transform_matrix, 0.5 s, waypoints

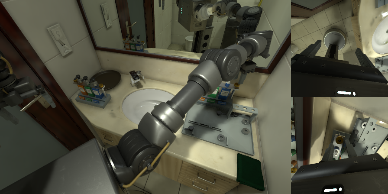R 143 -917 187, -10 -7 -99, -89 45 6, 37. L 387 -22 343, 0 0 -100, 0 -100 0, 110. Base. Camera -101 -212 690, 62 -33 -71, -54 -84 -9
right matrix: -0.438 -0.893 -0.101 0.143 -0.893 0.445 -0.069 -0.917 0.107 0.060 -0.992 0.187; gripper: 0.037
left matrix: 1.000 0.000 -0.001 0.387 0.000 -1.000 0.000 -0.022 -0.001 0.000 -1.000 0.343; gripper: 0.110
base: 0.000 0.000 0.000

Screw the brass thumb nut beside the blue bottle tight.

right matrix: 0.279 -0.960 -0.007 0.140 -0.960 -0.279 0.001 -0.921 -0.003 0.007 -1.000 0.175
left matrix: 1.000 0.000 0.000 0.386 0.000 -1.000 0.001 -0.023 0.000 -0.001 -1.000 0.343
